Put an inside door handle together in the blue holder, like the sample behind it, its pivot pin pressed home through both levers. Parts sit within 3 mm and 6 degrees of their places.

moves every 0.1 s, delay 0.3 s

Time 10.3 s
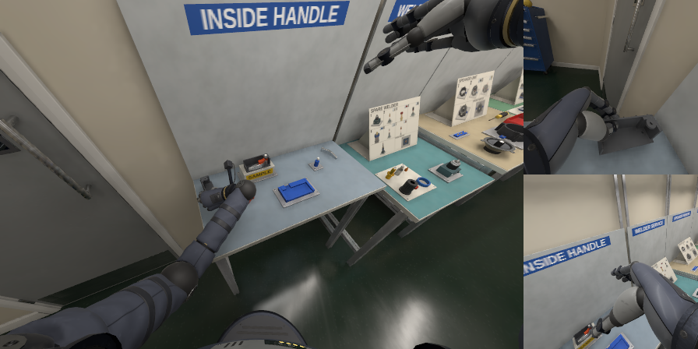C546 R551515340443559558554474580096t515488623i521606624m504606625r487607622l472604602e625546279 L444644365459567562585504552000t515460624i524447626m506446625r491460559l479459553e448624280 E501546

hold
L507497496500504500500
L516494490501511500500r500498499l500500499
L529492487502518500500e490511481
L543493490502525500500e491509482
L551494496502529500500
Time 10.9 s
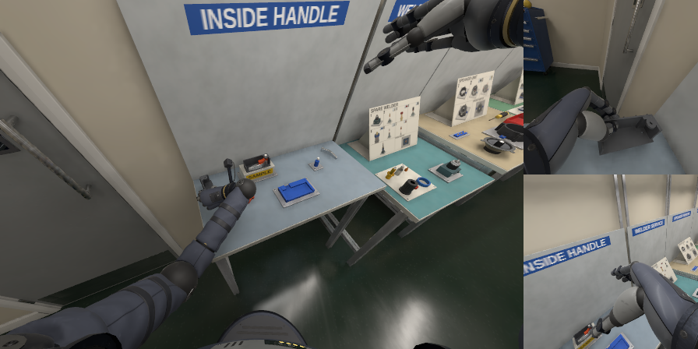C546 R551515340443559558554474580096t515488623i521606624m504606625r487607622l472604602e625546279 L445643365460567563586504550000t515460624i524447626m506446625r490459557l478458552e448624279 E501546

L553496501502529500500
L554497504502528499500
L554498506502529498500e496501499
L553498508502529498500e494499504
L552498510502528498500e495497507
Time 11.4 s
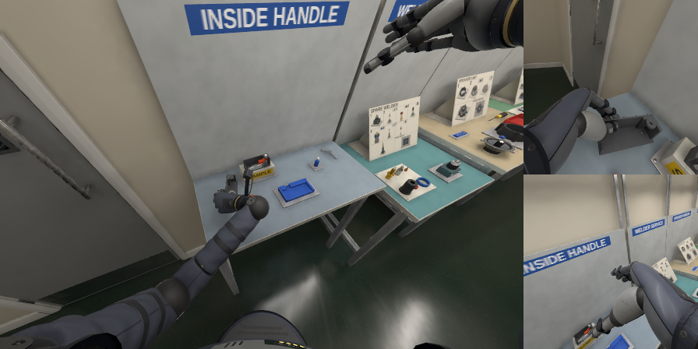C545 R551515340443559558554474580096t515488623i521606624m504606625r487607622l472604602e625546280 L468639362492564576600503508000t515460624i524447626m506446625r490457556l478458551e445628271 E501546

L552499512502528498500e497495510
L553500513502529498500e497494513
L552501515501529497500e497492517
L551502518501529497500e499489521
L548503521501529497500e500486525
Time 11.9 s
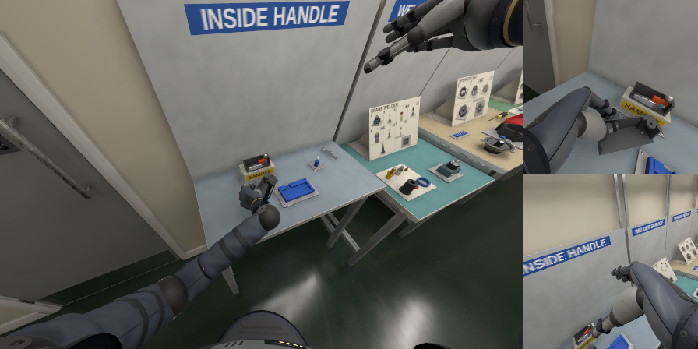C545 R551515340443559558554474580096t515488623i521606624m504606625r487607622l472604602e625546280 L499639366533562572591501458000t515460624i524447626m506446625r490457556l478458551e444627273 E501546

L544505523500528497500e501483528
L533506523500523498500
L519506521500516498500
L507505515500509499500
hold
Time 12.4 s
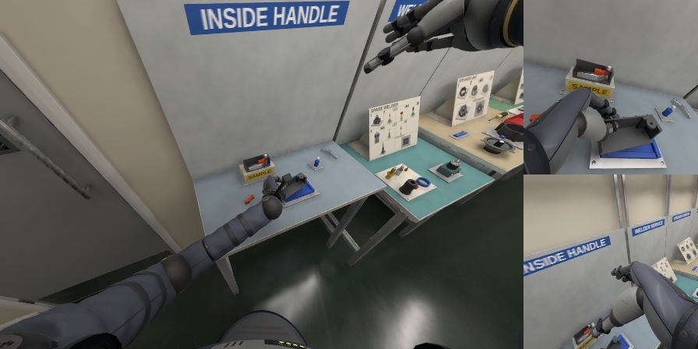C545 R551515340443559558554474580096t515488623i521606624m504606625r487607622l472604602e625546279 L527640374567559546557499418000t515460624i524447626m506446625r490457556l478458551e444621285 E501546

hold
hold
hold
hold
L496505499500501496500
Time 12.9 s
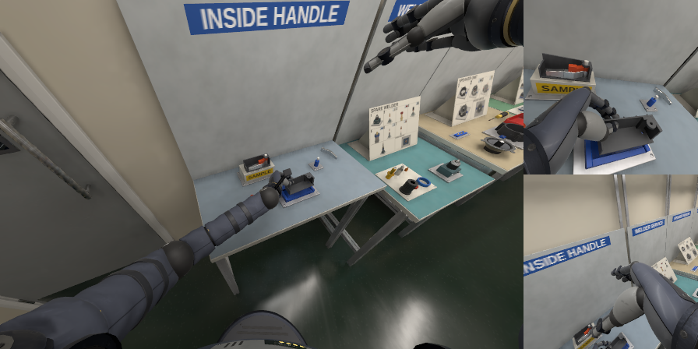C546 R551515340443559558554474580096t515488623i521606624m504606625r487607622l472604602e625546279 L533642379574558535543498410000t515460624i524447626m506446625r490457556l478458551e445616290 E501546

L492509497500502493500
L492509497i498508496m500505498
L496505499500501497500
L497505501
L497504502500500500500
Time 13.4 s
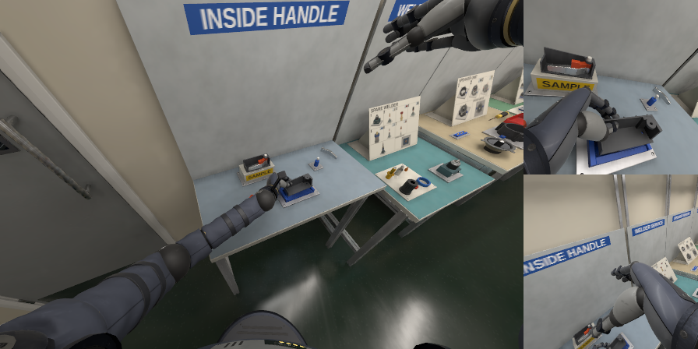C546 R551515340443559558554474580096t515488623i521606624m504606625r487607622l472604602e625546279 L531645379578553533542496409000t515460624i524447626m506446625r490457556l478458551e443618289 E501546

L499502502499500504500
L502502501497500508500
L503502500498498509500
L503501500501497508500
L503502500501498507500
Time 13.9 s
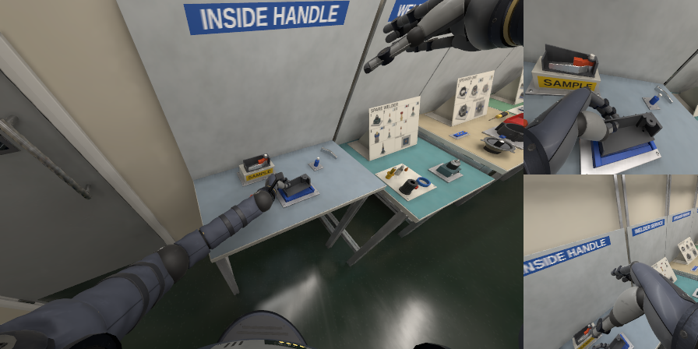C545 R551515340443559558554474580096t515488623i521606624m504606625r487607622l472604602e625546279 L530647379577555532541495409000t515460624i524446625m507447625r490457556l478458551e442618289 E501546

L503502499501499505500
L501501500
L500501500500500501500e500498503
hold
hold
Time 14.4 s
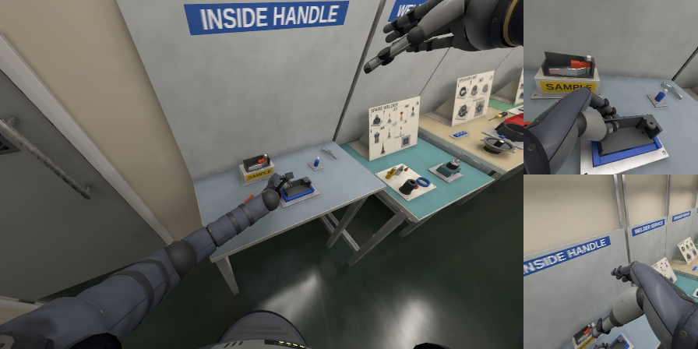C545 R551515340443559558554474580096t515488623i521606624m504606625r487607622l472604602e625546280 L531648379568564535544501410000t515460624i523447625m507446625r490457556l478458551e446617290 E501546

Lt501489496i499506498m499504498
Lt500496499i500502500m500501500
Lt500501500i500499500m500499500
Lt500502500i500498500m500498500
Lt500503500i500496500m500497500
Lt500504500i500495500m500496500
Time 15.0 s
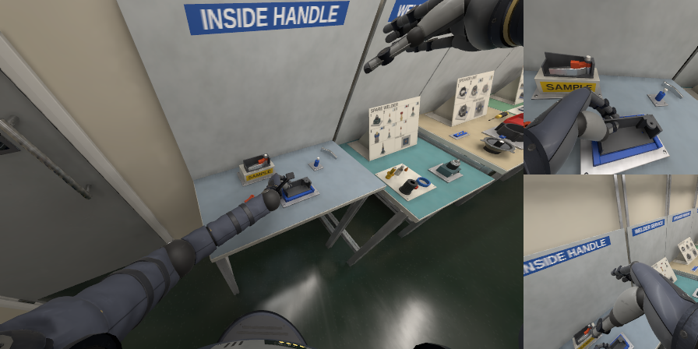C545 R551515340443559558554474580096t515488623i521606624m504606625r487607622l472604602e625546280 L531648379568565535544501410000t515461624i524447626m506446625r490457556l478458551e446616291 E501546

Lt500509500i500491500m500491500r500502504l500502504
Li500492500r500501503l500501503
Lt500505500r500502506l501502506
Lt500501500r500500504
Lm500499500r500500504l500500503
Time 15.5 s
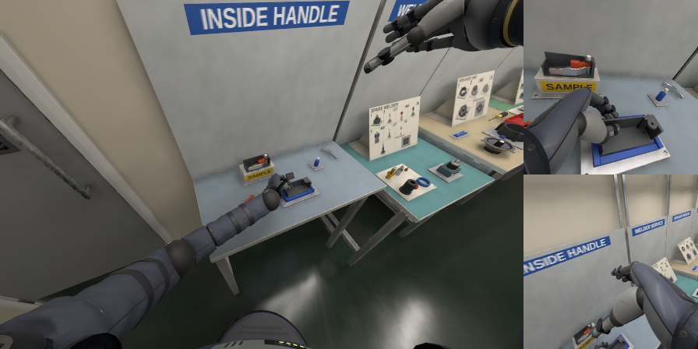C546 R551515340443559558554474580096t515488623i521606624m504606625r487607622l472604602e625546279 L531648379568565535544501410012t515467624i524440625m507440625r490458557l478459552e446616291 E501546

L500498500r500500502l500500502
L500496500r500500502
L500489499
L500482499r500500502l501500501
L501478498r500501501
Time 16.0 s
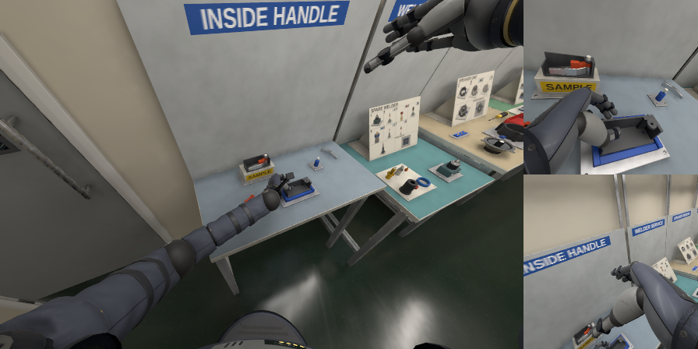C546 R551515340443559558554474580096t515488623i521606624m504606625r487607622l472604602e625546279 L531648379568565535544501410022t515472624i524435626m507435625r490459564l478461558e446616291 E501546

L501478498r500501501
L500486499
L500495500
hold
hold
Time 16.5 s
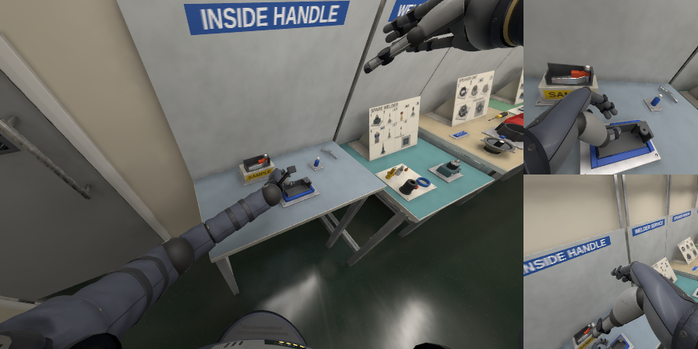C545 R551515340443559558554474580096t515488623i521606624m504606625r487607622l472604602e625546279 L531639379568565535544501410022t515472624i524435626m507435625r490460566l479461559e445615292 E501546

hold
B500500495
B500500486
B500500476
R502500499 L502500499 B500500466
B500500457
